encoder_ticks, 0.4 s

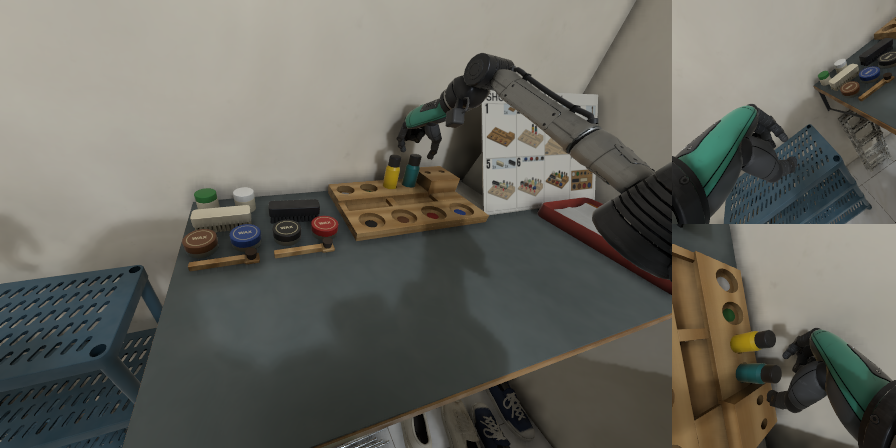R joints 111 48 -77 52 88 -64 -46, 732 -416 123, 28 -33 -90, 76 65 0, 36, tips 15 12 124, 15 82 126, 6 44 74, -10 40 65, -21 40 59. L joints 90 112 -49 132 104 -55 19, 433 328 160, 23 -15 -96, -95 16 -25, 14, tips 15 -26 124, 15 -68 125, 6 -43 74, -10 -40 66, -21 -39 60. Torso joints 158. Base. Head -17 22. Camera 196 -27 324, 77 -27 -58, -29 -96 7
3312,2596,1175,2643,3047,1317,1526,36,15,12,124,15,82,126,6,44,74,-10,40,65,-21,40,59,3068,3317,1489,3553,3228,1421,2267,14,15,-26,124,15,-68,125,6,-43,74,-10,-40,66,-21,-39,60,158,0,0,2048,1854,2299

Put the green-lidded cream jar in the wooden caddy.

3336,2609,1183,2716,3030,1277,1583,38,15,11,124,15,83,126,6,44,74,-10,40,66,-21,39,60,3068,3318,1488,3553,3228,1422,2266,14,15,-26,124,15,-68,125,6,-43,74,-10,-40,66,-21,-39,60,158,0,0,2048,1854,2299
